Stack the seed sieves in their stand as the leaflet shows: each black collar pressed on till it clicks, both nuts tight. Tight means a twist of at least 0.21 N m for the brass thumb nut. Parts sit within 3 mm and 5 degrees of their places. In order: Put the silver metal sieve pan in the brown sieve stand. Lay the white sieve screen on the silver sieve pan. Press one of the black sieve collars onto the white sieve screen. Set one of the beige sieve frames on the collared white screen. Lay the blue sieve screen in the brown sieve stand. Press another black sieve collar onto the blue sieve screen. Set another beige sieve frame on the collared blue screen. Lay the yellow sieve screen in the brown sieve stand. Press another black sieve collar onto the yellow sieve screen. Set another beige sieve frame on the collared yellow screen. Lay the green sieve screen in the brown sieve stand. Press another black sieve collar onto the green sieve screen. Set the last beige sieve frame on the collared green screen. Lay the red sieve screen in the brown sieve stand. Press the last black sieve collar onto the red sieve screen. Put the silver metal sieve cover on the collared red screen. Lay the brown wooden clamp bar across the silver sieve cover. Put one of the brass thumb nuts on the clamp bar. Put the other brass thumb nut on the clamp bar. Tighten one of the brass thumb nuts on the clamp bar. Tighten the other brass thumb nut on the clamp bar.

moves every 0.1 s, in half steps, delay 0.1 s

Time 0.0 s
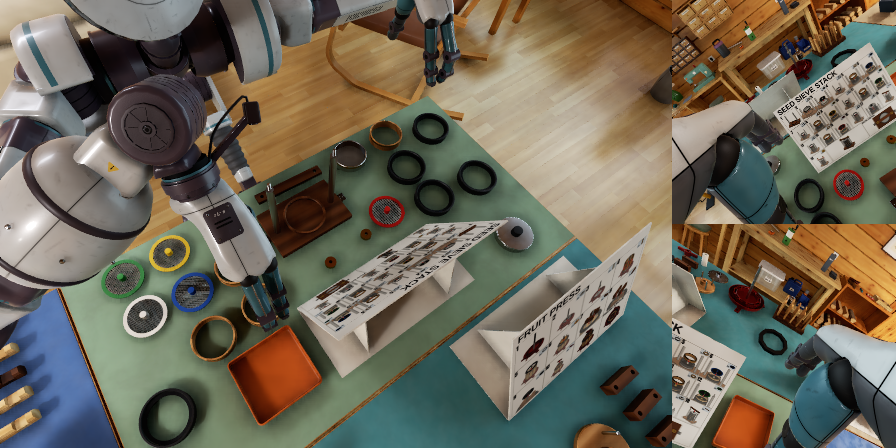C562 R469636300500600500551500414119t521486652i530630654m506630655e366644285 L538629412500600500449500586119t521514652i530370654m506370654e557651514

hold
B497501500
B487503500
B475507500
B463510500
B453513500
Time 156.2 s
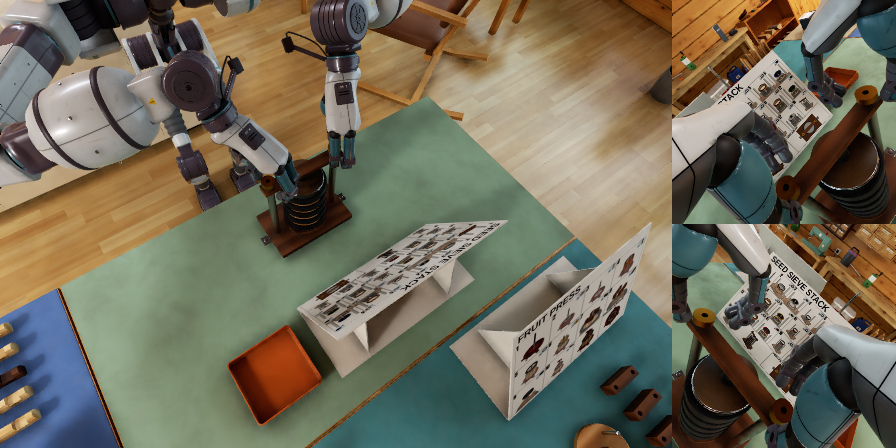C562 R467671363500600500584500446048t521523653i534592655m509592654e336644347 L502670385500600500476500597048t521476653i534408654m509408654e551626512

L500500500500500500500
hold
R502500501 L503500499
R520500505 L519500490
R540500506 L535500478
R544500499 L534502468
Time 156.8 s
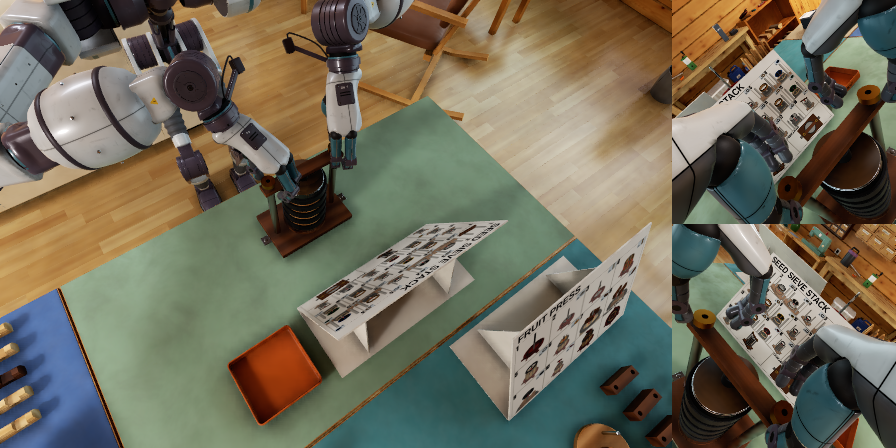C562 R469671363500600500584500446048t521523653i534592655m509592654e338644347 L504670384500600500476500597050t521478653i534408654m509408654e551626512

R539502488 L522502464
R527502472t500506500 L503502463t501494499e494490467
R514502462t498507500 L487500463t503494499
R495500460t497507500e488496500 L470500472t504495500
R479500463t493504500 L462500486t504497500
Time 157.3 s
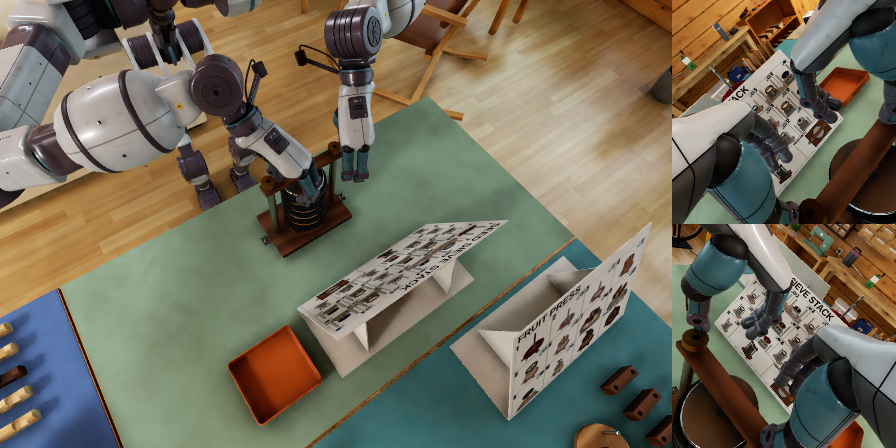C562 R478671360500600501584500445048t527523654i534592655m509592654e346644347 L508670375500600500477500597048t519476653i534408654m509408654e550625506

R466502474t492499500 L459500504t505500501
R458502488t492495500 L463502521t505503501
R460502510t494491500 L477502533t504507501
R469500526t497489501 L493500542t502510501
R487500536t500490501 L512500539t499511501
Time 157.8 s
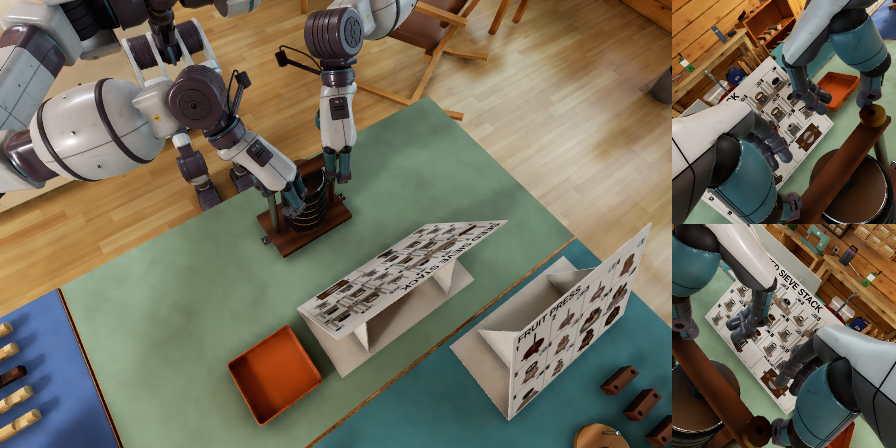C562 R470671355500600500584500445042t517530653i534592655m509592654e338644347 L500670376500600500477500597040t525468652i534408654m509408654e550624504

R504498539t502494500 L529502530t496511501e505504540
R520500534t504497500 L538504514t492508501
R529500521t505500500e534486501 L542502498t491503500
R537502504t504502500 L534502480t492498500
R536502488t504505500 L520502468t494495500
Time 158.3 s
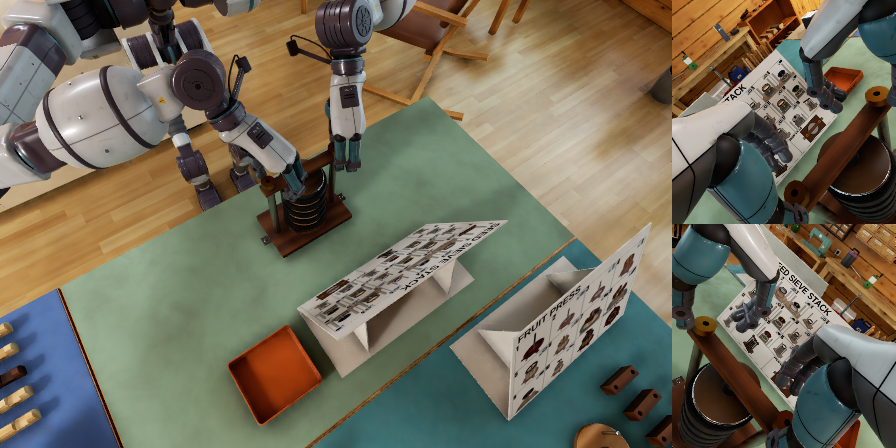C562 R472670364500600500584500446054t519517653i534592655m509592654e341643347 L506670382500600500476500597056t524484654i534408654m509408654e551626512

R526502473t502506500 L503502463t497494500
R513502464t500507500 L487500465t500493500
R496500461t497508499 L473500475t502494499
R480500461t493506499 L464500487t505495500
R465502473t491502499 L461500504t508497500e496488491
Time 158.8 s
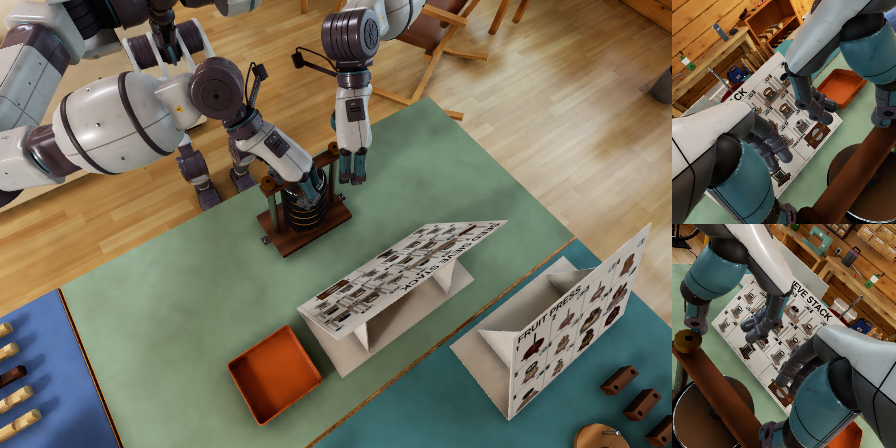C562 R478670358500600501584500445046t529525653i534592655m509592654e346643347 L507670374500600500477500597048t514476653i534408654m509408654e550626504

R458502488t491497500 L461500520t509502501
R460502510t493492501 L474500534t509507501
R467500525t497490502 L493502542t506511501
R486500538t500490502e490492501 L514500540t501512501
R504500539t502493501 L530502533t497512501
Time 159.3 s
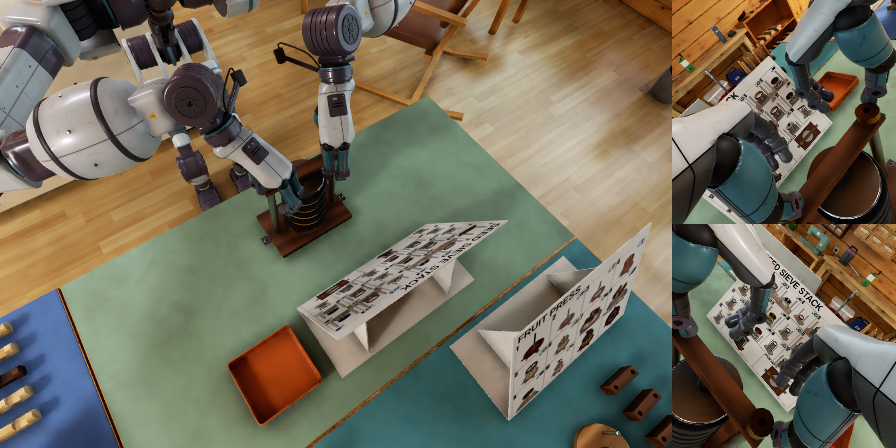C562 R468671356501600500584500445045t517527653i534592655m509592654e337645347 L499670378500600500477500597041t527469652i534408654m509408654e550624505

R520500534t504495500 L538502514t493509501
R531502522t506499500 L540502497t491504500
R537502504t506502500 L534502480t492499500
R535502490t504505500 L525502468t494494500e496492482
R526502473t502507500 L504502463t497493500
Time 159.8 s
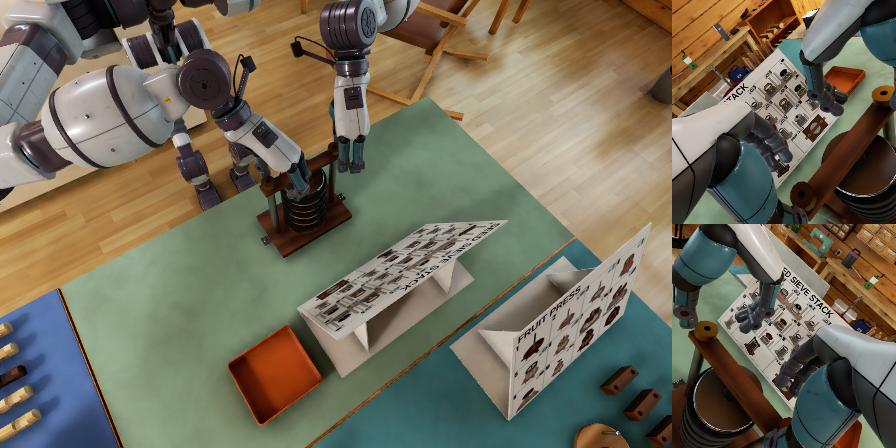C562 R474670364500600500584500446055t521516654i534592655m509592654e343643347 L508670381500600500476500597057t521485653i534408654m509408654e551627511

R513500464t500509500 L487500465t499492500
R496500461t498509499 L473502475t502493500
R482502462t493508499 L464500487t504494500
R466502472t490503499e463498500 L460500503t507497500
R457502487t491497500 L461500520t509502501
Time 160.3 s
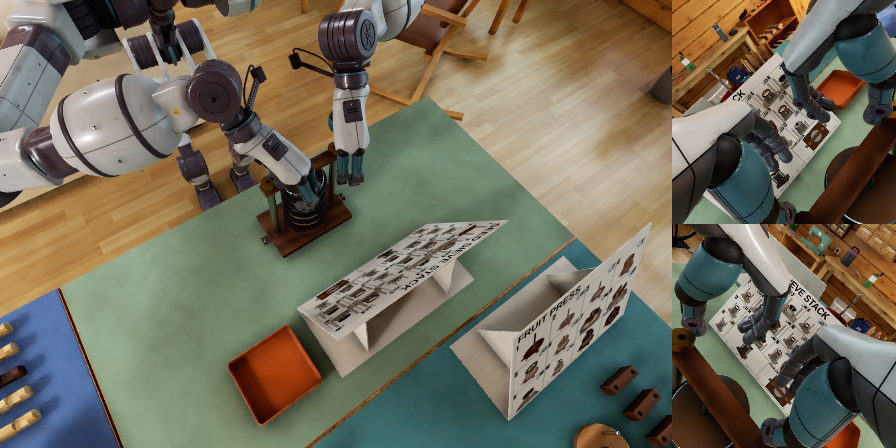C562 R477670356500600500584500445042t528529653i534592655m509592654e344644347 L505670374500600500477500597044t514472653i534408654m509408654e550625503

R458500509t492492501 L476500535t508506501
R469500526t495490501 L493500542t505510501
R486500538t499490501 L514500540t501512501e505502540
R504500539t501493501 L530502533t497512501
R521500532t504495501 L540502515t493509501
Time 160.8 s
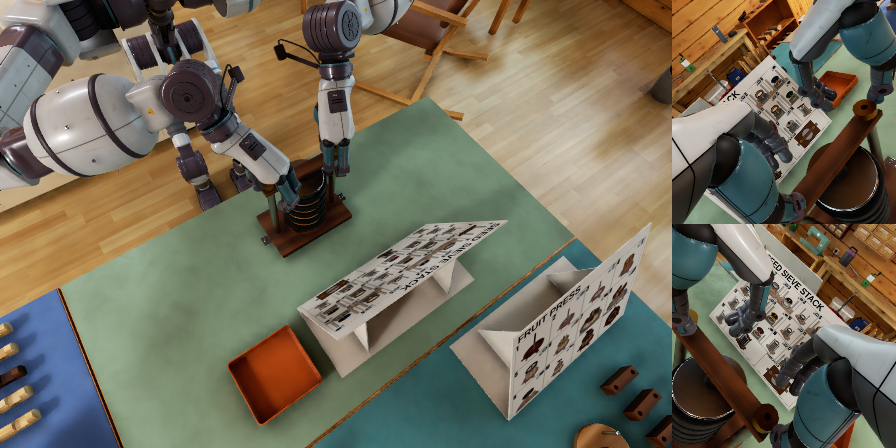C562 R468671358501600500584499445047t515525653i534592655m509592654e336644347 L500670380500600500477500597044t530472653i534408654m509408654e550625507

R531502522t506499501 L542504498t491504500
R537502504t506502500 L534504480t491499500
R536502488t505505500 L523502467t493495499
R528502474t503508499 L504500463t496493499
R515502465t500509499e507496499 L487500465t500493500e494488465
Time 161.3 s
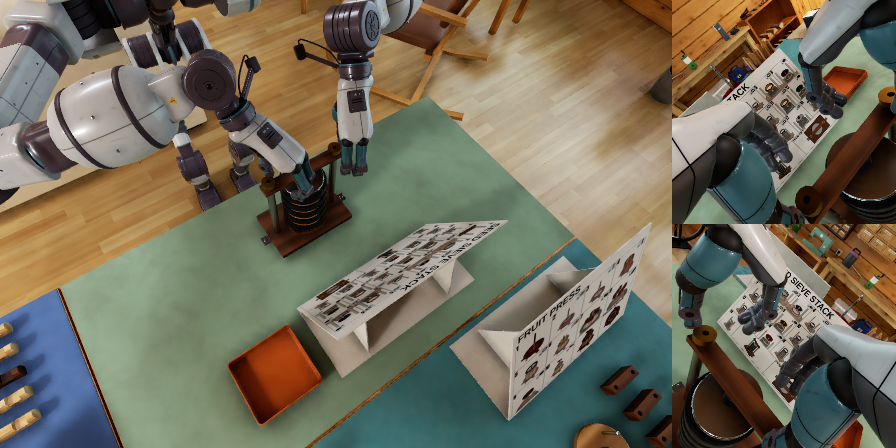C562 R476670363500600500584500446056t523516654i534592655m509592654e345643347 L509670379500600500476500597055t519483653i534408654m509408654e551626509

R497500460t498509499 L473500475t503493500e493486468
R480500461t495506499 L463500488t505495500e495492476
R466500474t493502500 L460500505t507497500e498494492
R458500488t492497500 L463500521t509502501
R460502510t493493501 L477500533t507507502
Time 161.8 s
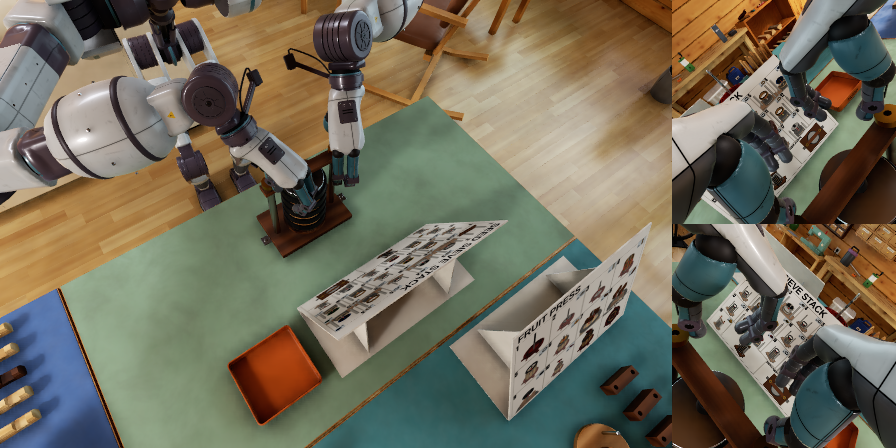C562 R475670355500600500584500445039t525532652i534592655m509592654e342643347 L503670374500600500477500597041t517469652i534408654m509408654e549624502

R467502525t496490501 L493502542t505510502
R485500535t499488502 L514500540t501512502
R502500538t502490501 L530500533t497512501
R520500534t504493501 L540502515t493510501
R532500525t506498501 L542504498t491505500
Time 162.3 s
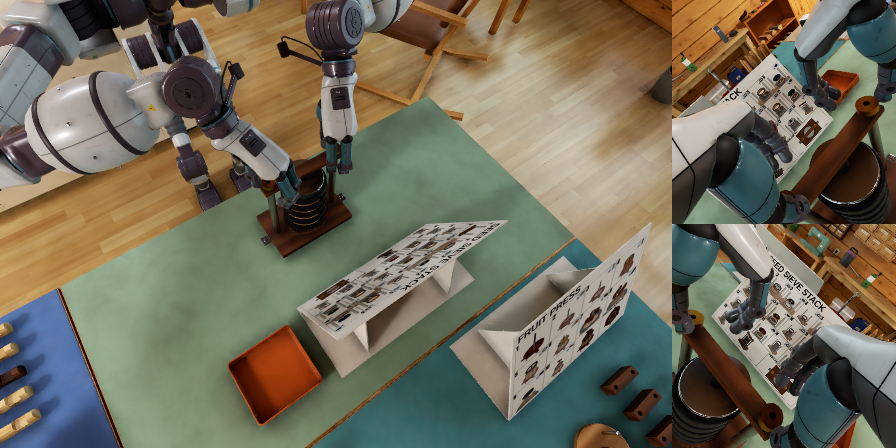C562 R468670360501600500584499446050t515521653i534592655m509592654e337644347 L501669382500600500476500597049t530477654i534408654m509408654e550626509

R538502505t505501500 L534506480t491499499e499498497
R536502488t505505500 L523504467t493495499
R526502473t502505500e522494501 L504500463t496493499
R513502464t500508500 L487500465t499493500
R496500461t497508499 L473500474t501494500
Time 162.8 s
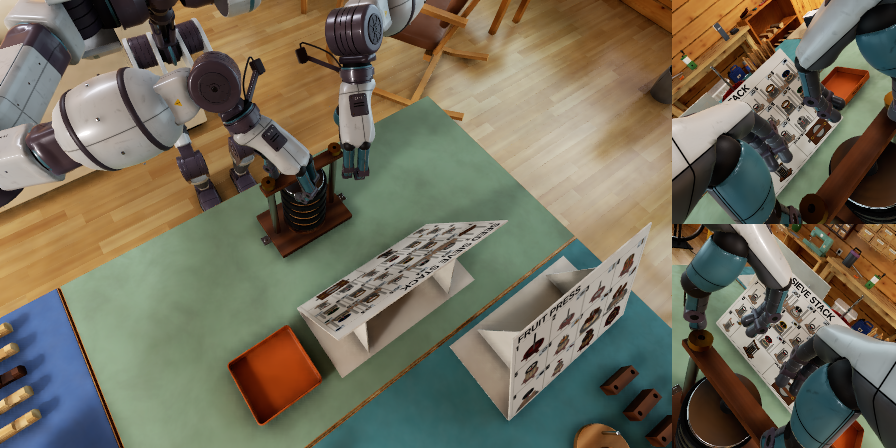C562 R477671361500600500584500446054t525517654i534592655m509592654e346643347 L509670377500600500477499597053t517481653i534408654m509408654e550626507

R480502461t493508499 L464500487t504495500
R465502469t490503499 L457502503t507497500
R456500484t490499500 L457500519t509501501e498490503
R456500510t492495500 L473498535t509506502e502492524
R464500528t495493501 L492498546t506508502
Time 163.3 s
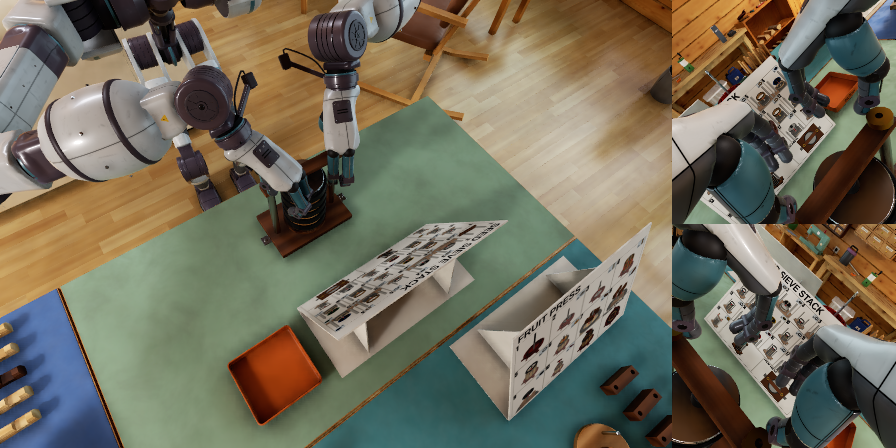C562 R473671353500600500584500445040t522531652i534592655m509592654e340644347 L500670374500600500477500597040t519469652i534408654m509408654e549624502

R485498540t500495501 L514500545t502509501
R503500540t503497501 L530502533t498508501
R507502525t504499500e509488500 L525502516t497505500
Rt505501500e504492500 Lt495503500
L502502501t495500499
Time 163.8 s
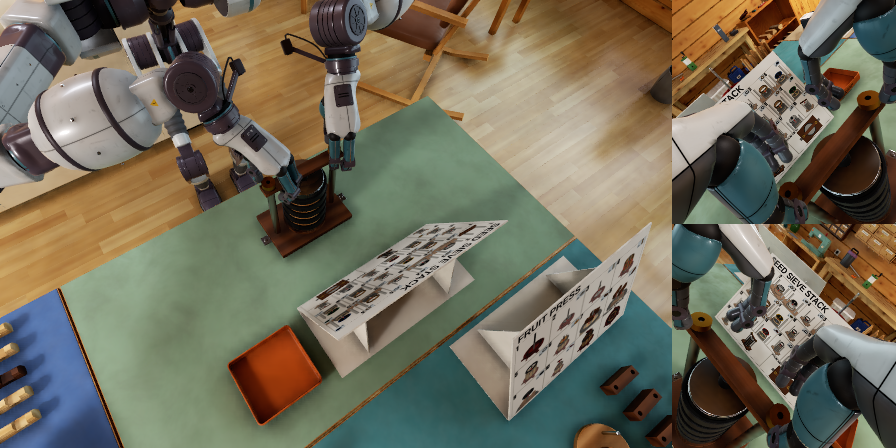C562 R468671362500600500584500446049t519522654i534592655m509592654e337644347 L503670383500600500476500597051t526480654i534408654m509408654e551626511

Rt504502500 Lt496499499
R503498502t503503500 L503498499t497498500
R518500508 L520500497t499497500
R533500511 L536502493t500496500
R539502504t501505499 L540502479t500495500e499496497
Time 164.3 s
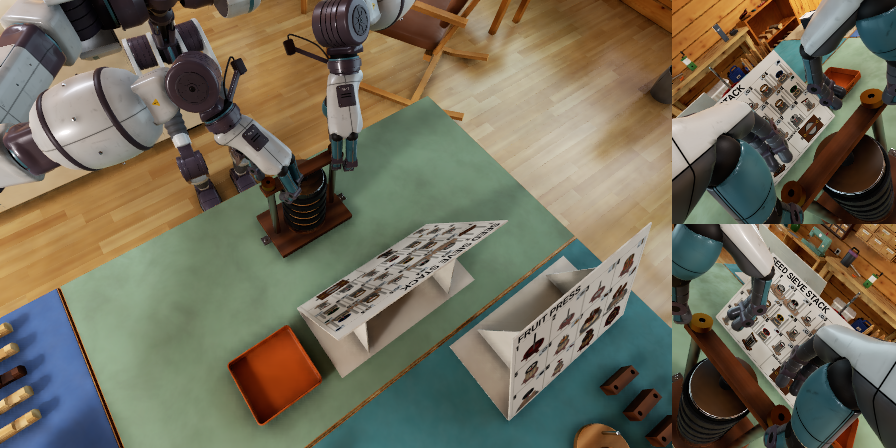C562 R469671362500600500584500446051t522521654i534592655m509592654e338644347 L504670383500600500477500597052t520480653i534408654m509408654e551626512

R540502490 L529502464
R527502472t499507499 L505502455t501498500
R514504462t498506499 L484504454t501500500
R496502461t496503500 L466500467
R481502464t493501500 L454498484
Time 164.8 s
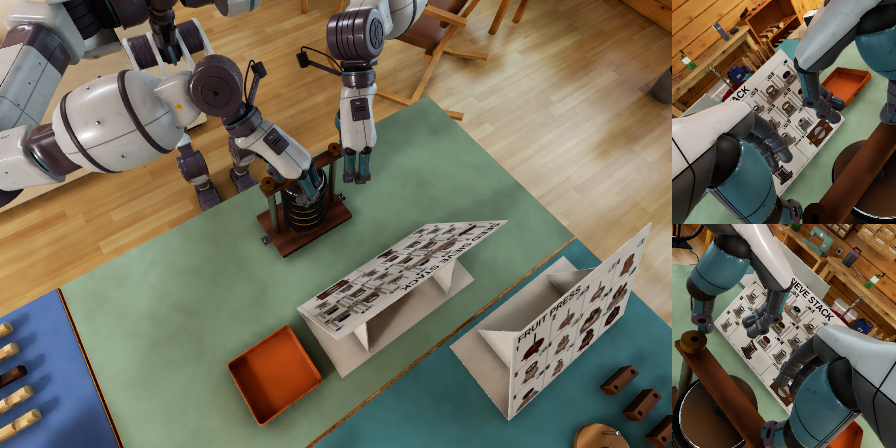C562 R478671358500600501584500445044t527527653i534592655m509592654e345644347 L508670373500600501476499597047t521476653i534408654m509408654e550625503

R467500477t493498500e463498500 L453498506t500501500
R461500492t494495500 L462500527
R462500511t495492501 L479498541e504496530
R470502525t498491501 L500498546t500505500e505500540
R487500536t501490501 L519498540t498506500e505506540
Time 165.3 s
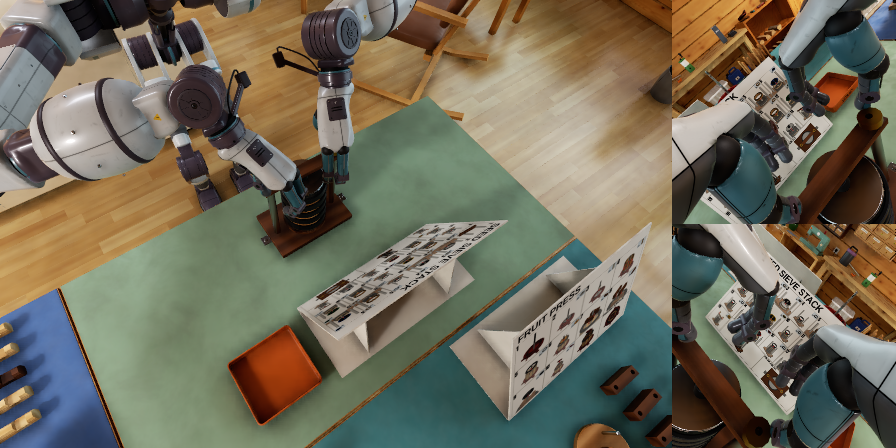C562 R470671355501600500584500445041t518531652i534592655m509592654e337644347 L499670376500600500476500597044t523472653i534408654m509408654e549624503

R504500539 L532502529t496507500e506510538
R520500539t504496501 L531504522t493505500e505508532
R532502529t504499501 L521506519t494502500i500501500m500501500
R542502512t504502501 L507504513500494500500t497499500i500505500m500504500
R543500492t503504500 L495502509500484500500t501499500
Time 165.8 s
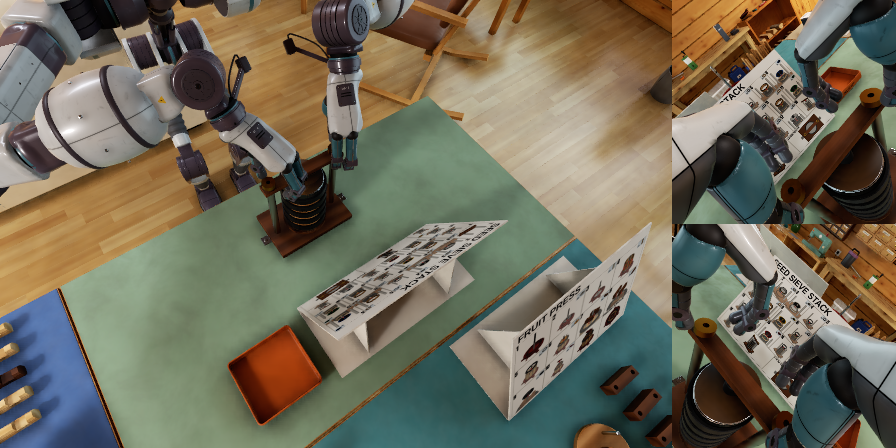C562 R473671365500600500584500446053t520519654i534592655m509592654e343643347 L504670385500600500476500597051t520480653i534408654m509409654e551626513

R533500470t501504500 L491502509500482500500t501497500i499500500m500499500
R517500457 L491502509501484498500t501491500i499501500m500501500
R496500454e487502499 L494500506501490498500t500497500i500501500
R477502455t496502499e470500500 L497500501500496500500t500495500
R461502471e459502500 Lt500497500i500502500
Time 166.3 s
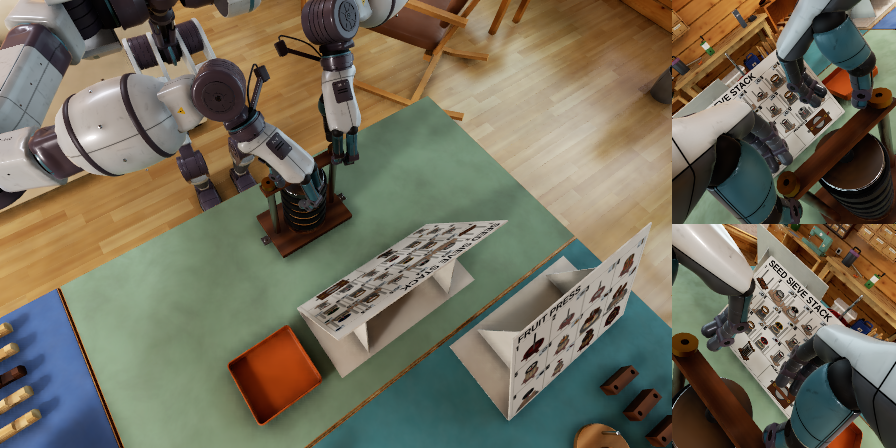C562 R479671357500600500584500445047t524524654i534592655m509592654e346643347 L502671387500600500464500593042t521474653i533412654m509411654e551625512

R452500491t497498500 Lt501491498i500504499m500503499
R457500515t499497500 Lt500499500i500500501m500501500
R471500532t499497500 Lt500497500i500501500m500501500
R489500540t501498500 Lt499503501i500498500m500499501
R507498541t502498500 Li500499500
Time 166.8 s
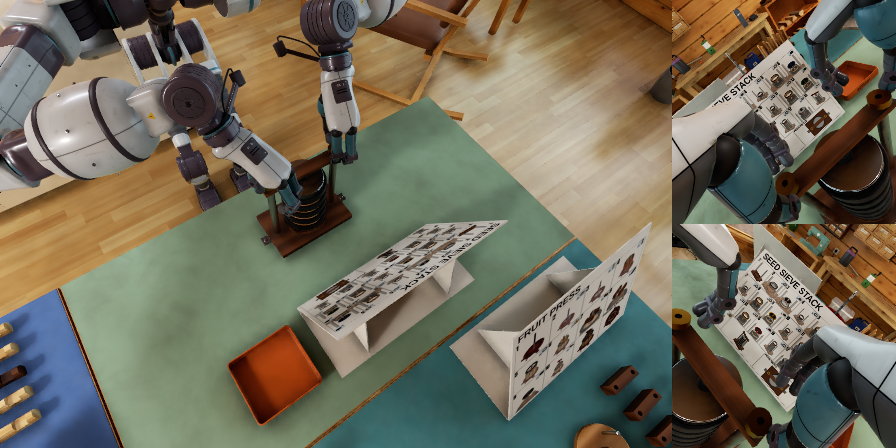C562 R468671356501600500584499446047t519524653i534592655m509592654e336644347 L502671386500600500463500593036t522470653i534414655m509413654e551625512

R521498540t504499501 Lt500502500
R533498532t505502501e537486500
R542500515t505505500
R545500493t503505500
R534502471t500503500
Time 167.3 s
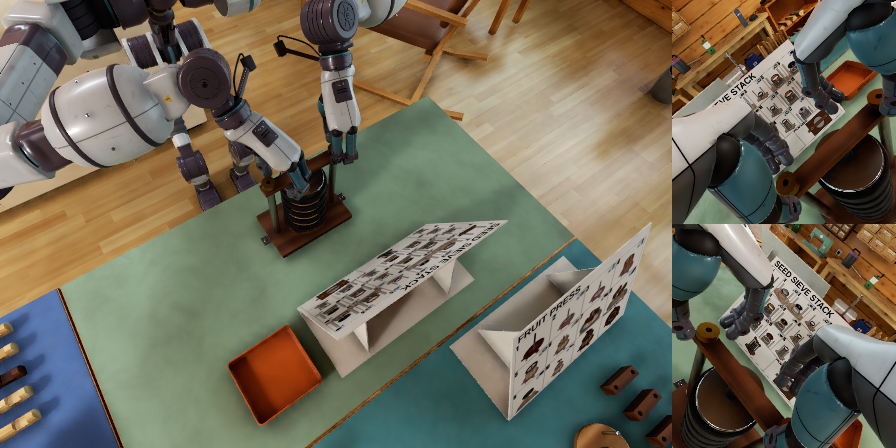C562 R474671364500600500584500446050t522521654i534592655m509592654e343643347 L502670387500600500463500593038t521471653i534413655m509413654e551625512

R520500456t499501500
R497500452
R477500460
R461500476t498499500
R454500492t498498500e452498500
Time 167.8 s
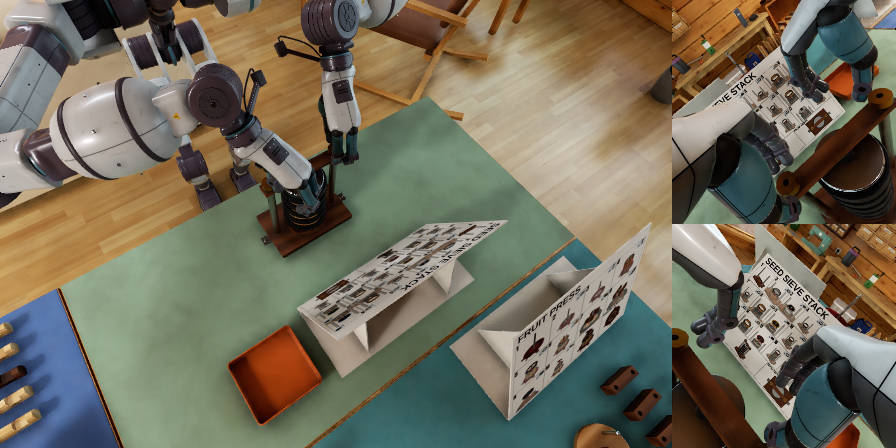C562 R477671354500600500584500446046t523525653i534592655m509592654e344644347 L502671386500600500463500593038t521471653i534413655m509413654e551625512

R458500513t498495500
R468500533t499495500
R489500540
R505500540t502497500
R506500533
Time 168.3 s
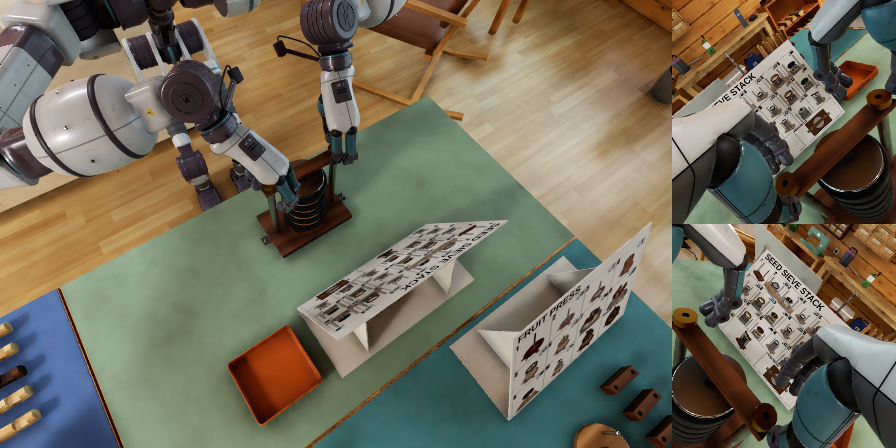C562 R468671358501600500584499446050t518522653i534592655m509592654e336644347 L502671386500600500463500593038t521471653i534413655m509413654e550625512

R499502522502498501500i500497500m500499500
R491502511500484500500i500495500m500495500
R487502502500470500500t501505500i500498500m500498500
R487500499500464500500t500502500i500498500e474510501
R488502500502460501500t500505500i500499500m500499500e474508501
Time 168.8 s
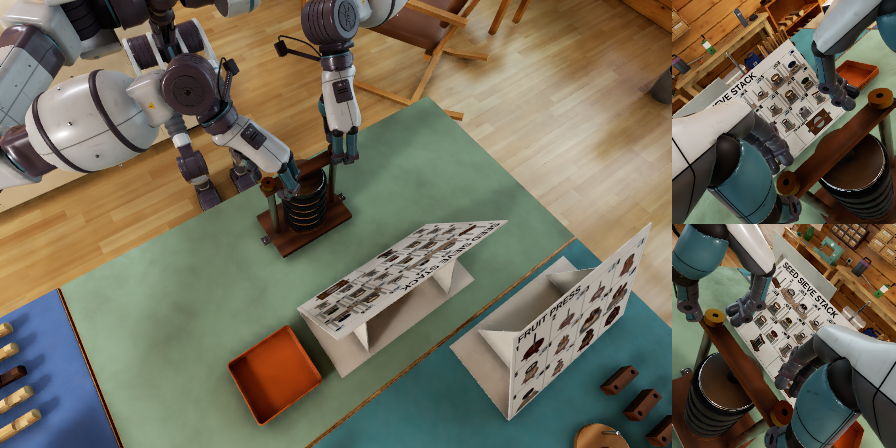C562 R467671363500600500590500456047t521521653i534588655m509589654e335646347 L502671387500600500463500593038t521471653i534413655m509413654e551625512

R493502501502444501500t500505500m500498500
R498502499502428501500
R501502498503420499500i500498500m500498500
R501502498503422499500t501508499i500495499m500496499
R502500501502450501500t500499500i500500499m500500501
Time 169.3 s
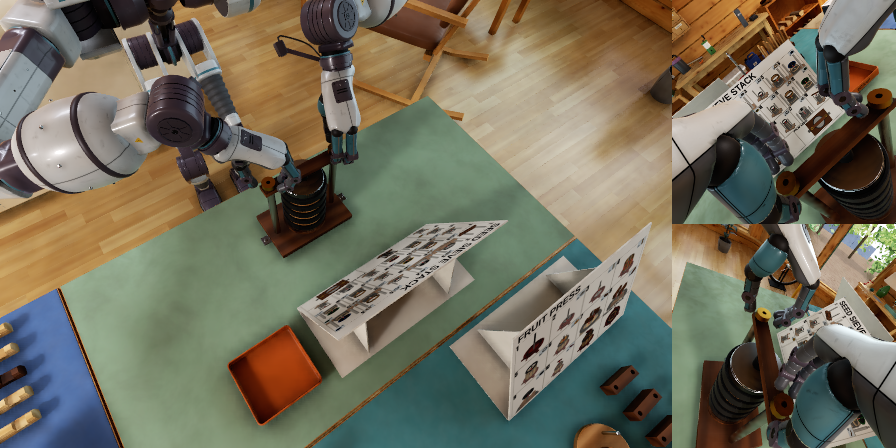C562 R465671364500600500599500511039t521528653i534587655m509587654e332651347 L502671387500600500463500593038t521471653i534413655m509413654e551625512

R502500501t500499500i500502500m500501500
R500498500500498500500t499497501
R500500500
hold
hold
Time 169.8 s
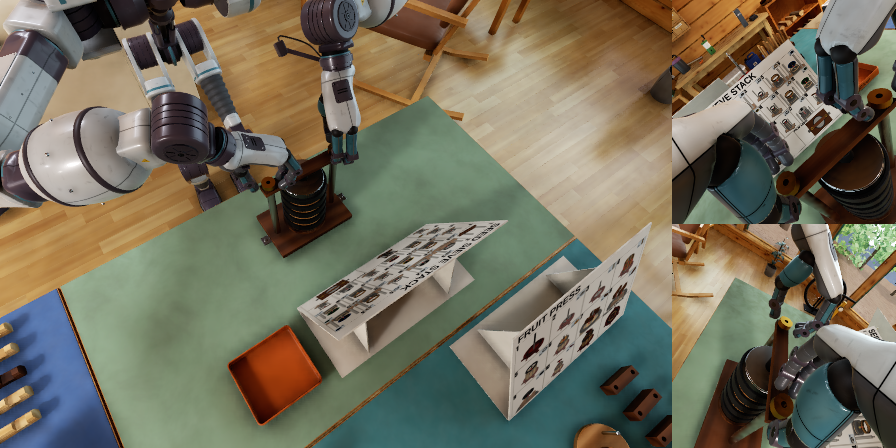C562 R465671363500600500594500533039t521528653i534587655m509587654e336654347 L502671387500600500463500593038t521471653i534413655m509413654e551625512

L500502500
hold
R500502500 L500502500
hold
Ri500499500
L500500500
Rt500506499i500497500m500497500 Lt500497500i500504500m500503500
Rt500507499i500495500m500496500 Lt500495500i500506500m500505500
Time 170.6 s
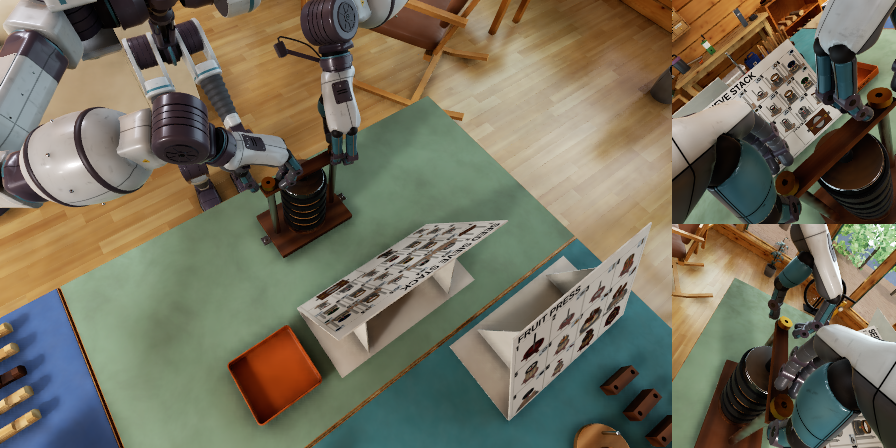C562 R466671363500600500595500533038t521528654i534587655m509587654e336654347 L502671387500600500463500593038t521471653i534413655m509413654e551625512

Rt500506500i500495500m500496500 Li500506500m500505500
Rt500504500i500495500m500496500 Lt500496500i500506500m500505500
Rt500498500i500495500m500496500 Lt500502500i500506500m500505500
Ri500494500m500496500 Lt500502500i500506500m500505500
Ri500494500m500496500 Li500506500m500505500
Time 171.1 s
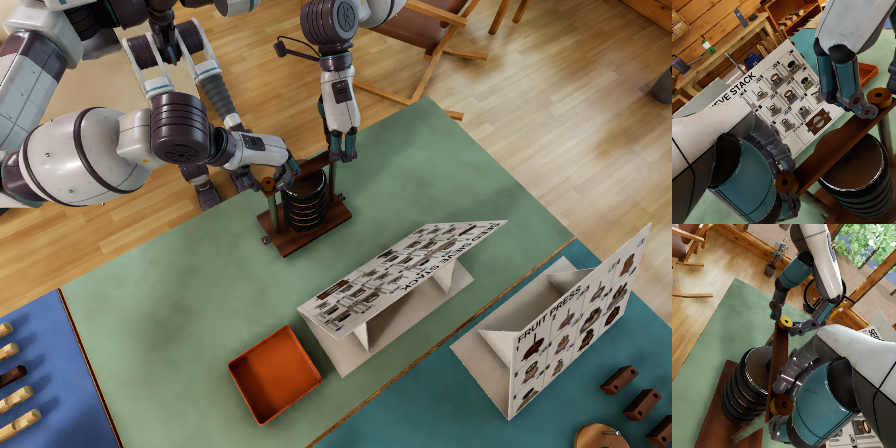C562 R466671363500600500595500533027t521533653i534581655m509580654e336654347 L502671387500600500463500593026t521468653i534422655m509421654e551625512

Ri500494500m500496500 Li500502500m500505500
Ri500493499m500496500 Lm500505500
Ri500498499m500495500 Lt500499500i500503499m500501500
Rt501508499i499495498m500497499 Lt501487497i499509497m499505497
Rt502519496i498490497m499493497 Lt502475493i498514495m499510494
Rt503529491i497484495m499488494 Lt503467490i497518494m499515493
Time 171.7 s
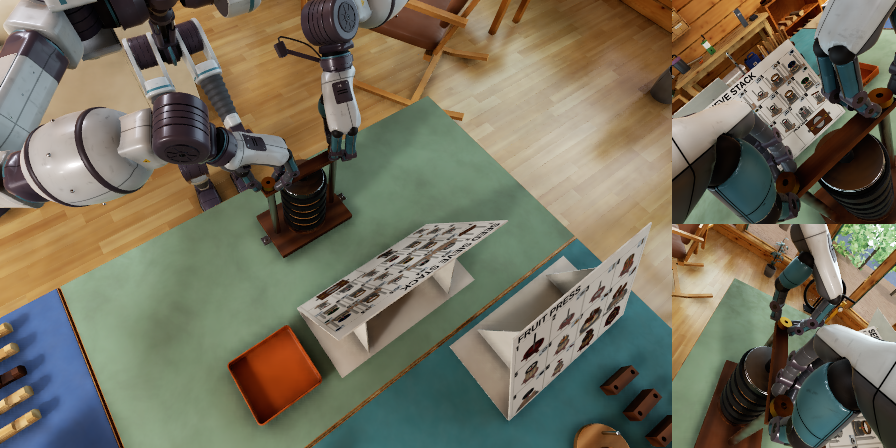C562 R466671364500600500595500533021t521534653i534576655m509576654e336654347 L502671386500600500463500593020t521467653i534426655m509426654e551625512

Rt503531489i497483494m499486493 Lt503472491i497516494m499512494
R498502499500508500500t504531489i497481493m499485493e493490501 L500498500502508501500t503479494i497513495m499509496
R498502499500522500500 L500498500500522500500i497513495
R498502499499532502500 L500498500500532500500
R498502499499536502500 L500498500500536500500
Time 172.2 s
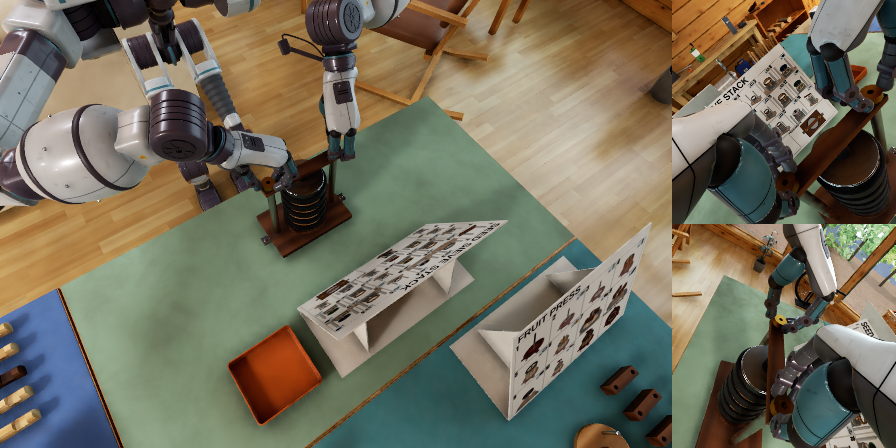C562 R466671364501600500597499523019t520536653i535574655m508576654e334653347 L502671387500600500473500596019t522466653i535425655m508426654e551626513

R499502497500538500500 L500498500500536500500t502476493i496516495m500510496e504510518
R499502497500538500500 L499498502499536502500t502473491i496518494m500511495
R498502499498532499500 L500498500499532502500t502470490i496520493m500513495
R499502497497522501500 L500498500500522500500m499513494
R499500497499516502500t511530490i496485494m500484493e496486500 L499498502500514500500t501470490
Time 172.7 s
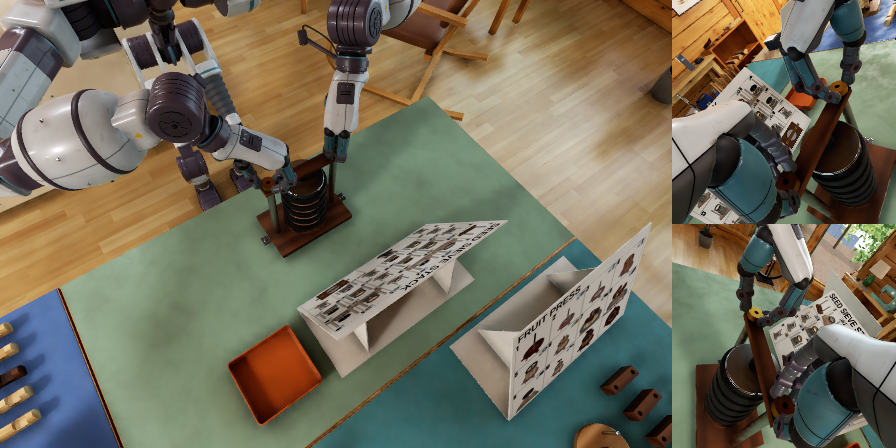C562 R466672364500600500600500491017t516537652i535572654m508575654e331649347 L502671386500600500506500600019t523465653i534425655m509428654e552630516

R497500496500514500500 L499498502502512501500
R499500497500514500500 L499498502502512501500
R499500497499514502500 L500498500500512500500
R499500497499512502500t512530490 L499498502500512500500e499496502
R499500497498512499500 L499498502500512500500
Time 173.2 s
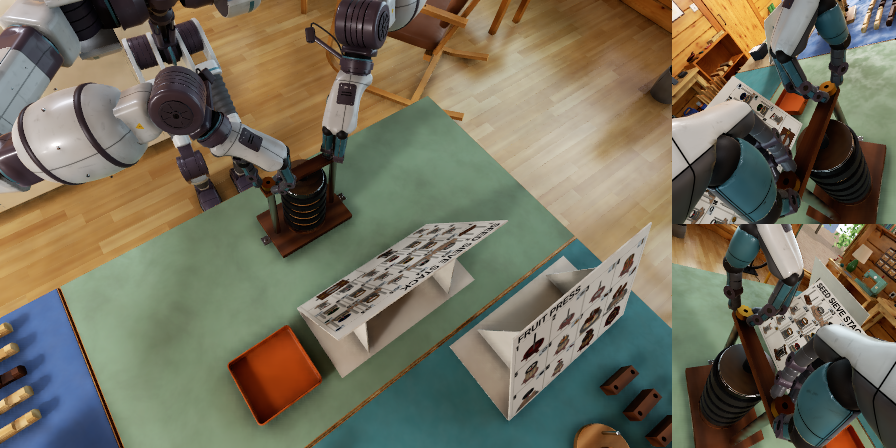C562 R466672364500600501598500480017t517537652i535572654m509576654e331647347 L502671386500600500515500599018t523465653i534424656m508428654e552631516

R497500496498514499500 L499498502500514500500
R499500497500514500500 L499498502502514501500t499471490m500511495
R500500500500498500500 L500500500500498500500
hold
Rt511531489i496484494
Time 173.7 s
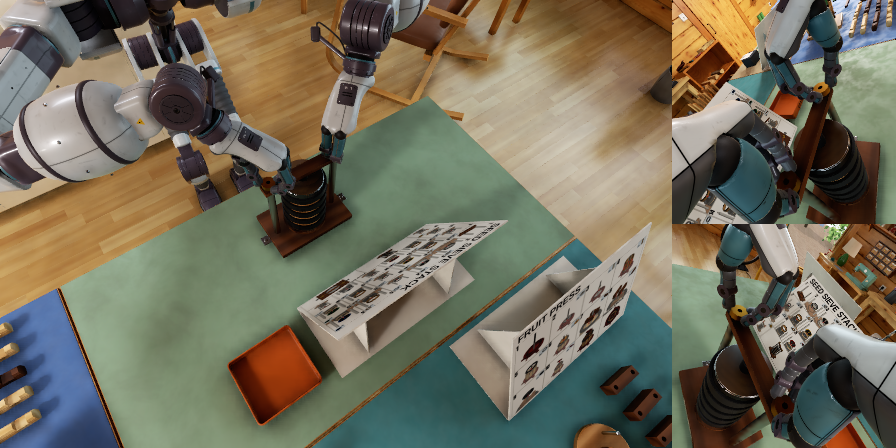C562 R466672364501600500597499476017t519537653i535572654m509575654e331647347 L502671386500600499520501598018t522464653i534425656m509428654e552631517

hold
hold
R500500500500514500500 L500500500500514500500
R500500500500526500500 L500498500500528500500
R500500500500520500500 L500498500500532500500
L499500502500532500500
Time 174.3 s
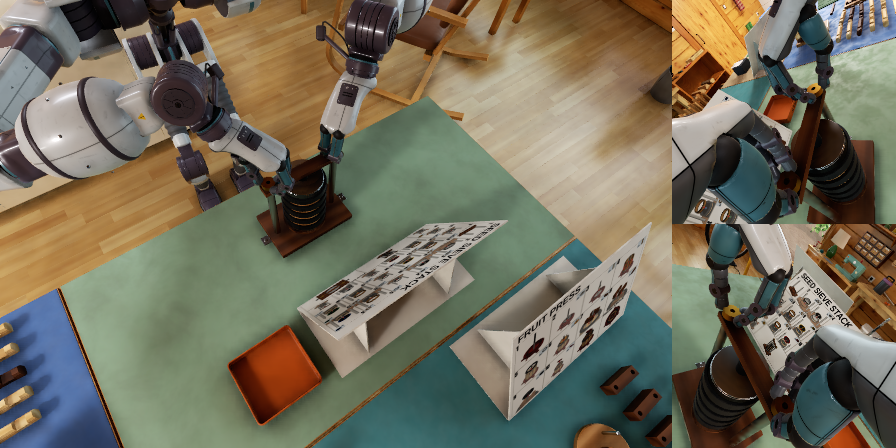C562 R466672364501600500594499466017t520537653i535571654m509576654e332647347 L502671386500600499532501595018t521464653i534424656m509428654e552632516

L499498502500534500500i496522492m499510496e500504491
L499498502500532500500
L499500502500520500500
Rt511531489
hold
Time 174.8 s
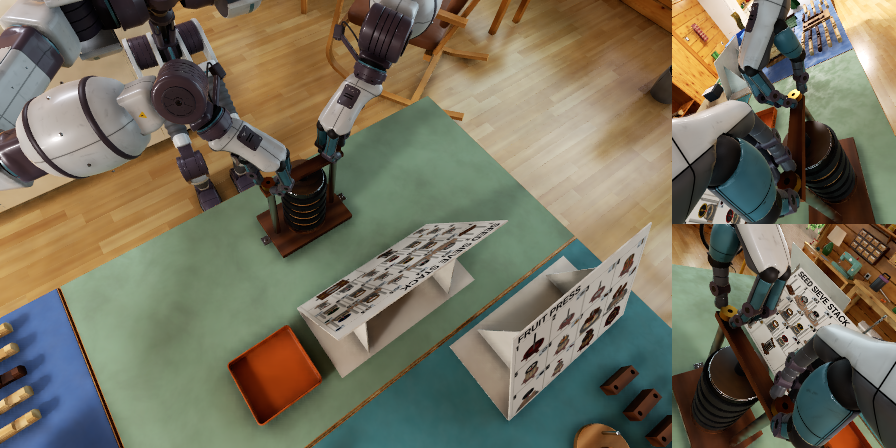C562 R466672364501600500594499465017t520537653i535571654m509576654e332647347 L502671386500600498553502585018t522464653i533424656m509429654e552634514

L501500503503502499500
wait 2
R498498499t509524493i496488496m499488495 L498498503t499478493i498518494m499506497
R497496498t503508498i499496498m500496498 L498496503t499493498i499506498m500502499
Rt500499500i500500499m500500499 L500494504t500501500i500499500m501500500
R497490498t501500500i500499500m500499500 L500488504m501500500
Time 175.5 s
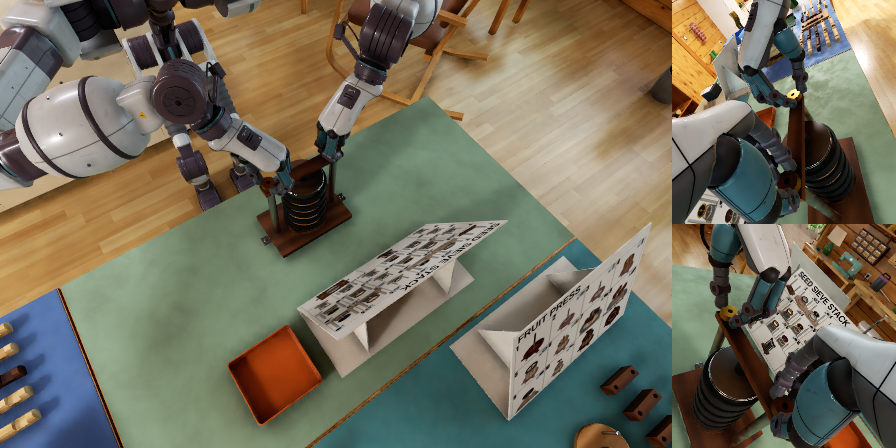C562 R466672364501600500594499465017t520536653i535572654m509576654e332646347 L502671386500600499553501585018t523464653i534423656m508429654e552634513

R498460499t500500499i499499500m500499500 L498460503m500501499
R494430499t500500499i499499500m500499500e505456503 L499432506501500498500t500501500i500501500m499501499
R473420499499504502500t500498500i499502499m500503500 L509422525501492498500t500503500i500498499m500497499
R446430497499508502500i500507500 L521430548501482498500t499502500m500493500
R419450493500510500500t501495501i499510500m500507500 L535450572502472501500t499505501i500495499m500490501e498488581
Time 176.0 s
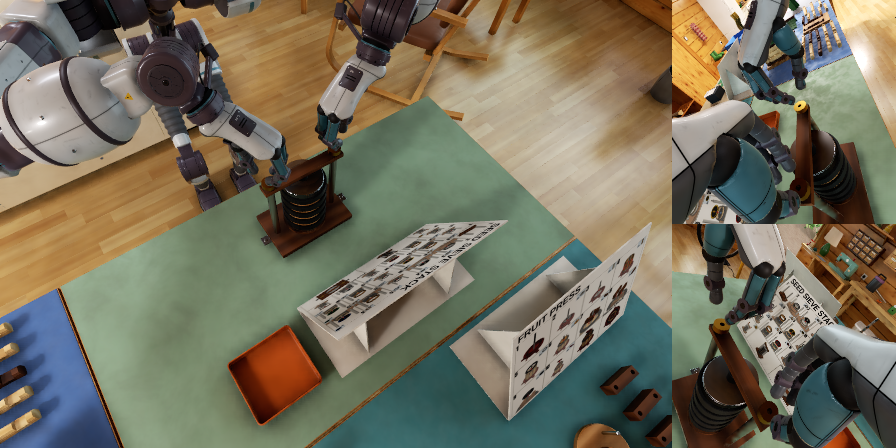C562 R463660363500600500593500463020t520535652i535573654m509577654e331639348 L503659389500600500552500586021t522466653i533421656m509427654e552630514

R400468490500512500500t501493501i499511501m500508500 L544468589502466501500t499507500i500493499m500489500e496500601
R392476488502514501500t501490501i499511501m500510500 L545476596501464498500t500510500i500491499m500489500e493512606
R396476490501514503500t501489500i499511500m500511500 L544478593501464498500t500511500i500490500m500489500e493526599
R414482491501510503500t501489500i500512500m500511500 L537482578500470500500t500511500i500490500m500489500e492530576
R438488493501508503500t500488500i500512500m500511500 L528488557502478501500t500511500i500489500m500489500
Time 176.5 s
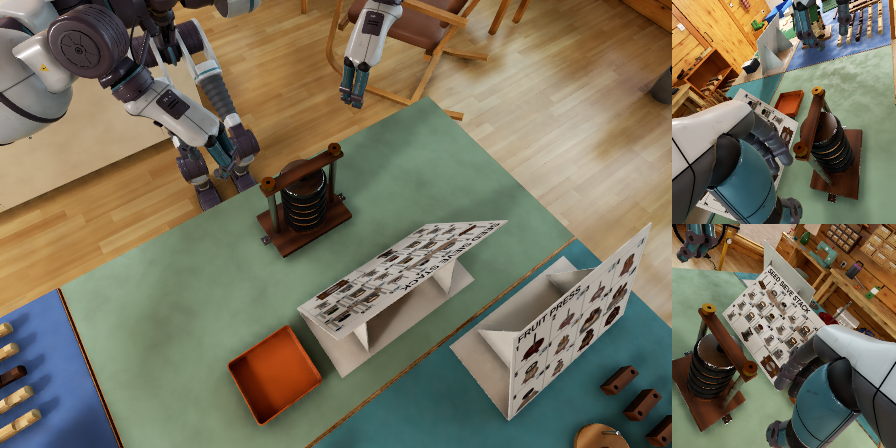C562 R437650361501600500588499453045t521525653i534589655m509590655e308637353 L514649412500600500523500597045t522477653i533411654m509411654e550632540

R467496493t500488500i500512500m500511500 L517496528t500511500i500489500m500489500
Rt500488500i500511500m500511500 L506498506503498499500t500512500i500489500m500489500
Rt500489500i500511500m500511500 L502502497t500512500i500489500m500489500
R501500498500500500500t500489500i500511500m500512500 Lt500512500i500489500m500488500
Rt500489500i500511500m500512500 Lt500511500i500489500m500488500
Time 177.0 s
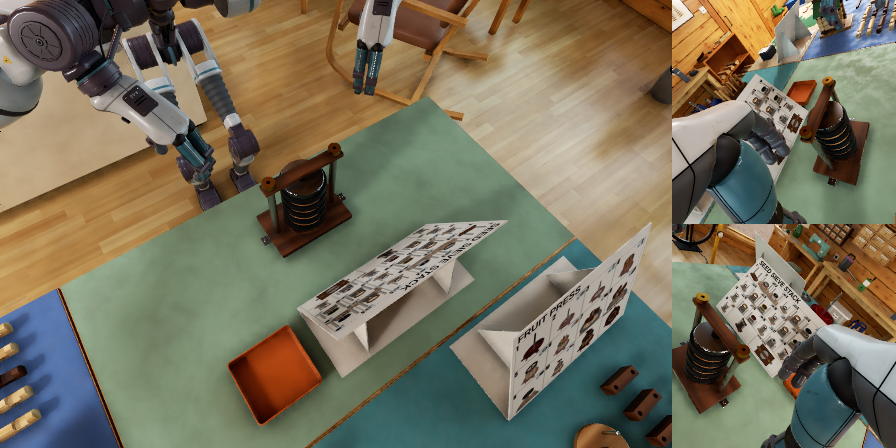C562 R429648359500600500586500450083t521505653i534609655m509609655e300637355 L518648419500600500514500599083t521496653i534392655m509392654e549635547

R499500502t500488500i500511500m500511500 Lt500511500i500489500m500489500
Ri500509500m500509500 Lt500509500i500490500m500490500
Rt500496500 L500500500t500505500i500494500m500494500
Rt500501500 L500498500t500501500
Rt500501500 Lt500498500
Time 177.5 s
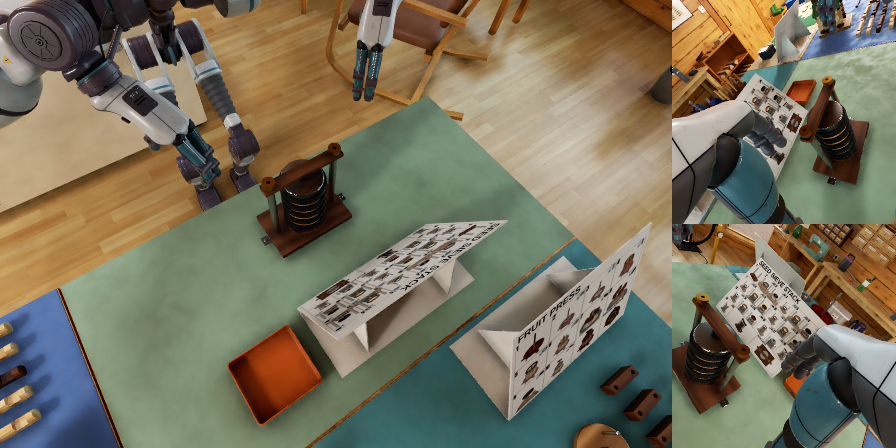C562 R429648360500600500586500450111t521492653i534623655m509623655e300637355 L518647420500600500514500599113t521510653i534377655m509377654e549634547

Lt500498500
Lt500498500
hold
hold
hold
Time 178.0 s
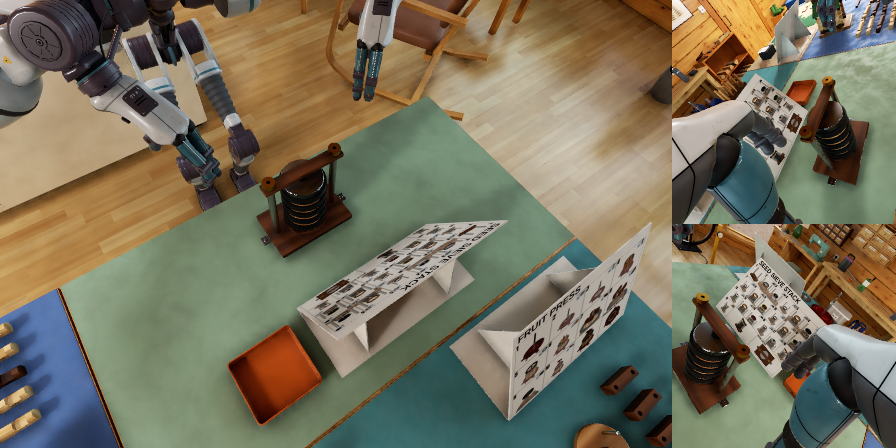C562 R429648360500600500586500450111t521493653i534624655m509623655e300637355 L518647420500600500514500599110t521507653i534377655m509377654e549634547

hold
hold
hold
hold
hold
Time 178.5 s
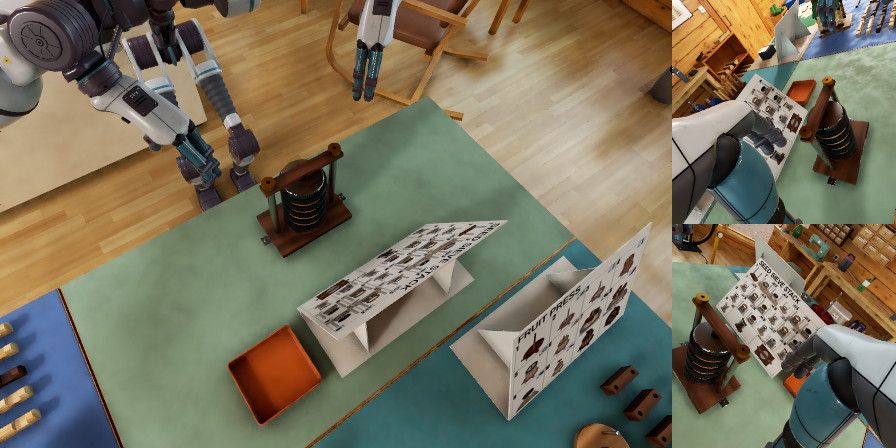C562 R429648360500600500586500450111t521493653i534624655m509623655e300637355 L518647420500600500514500599110t521507653i534377655m509377654e549634547

done
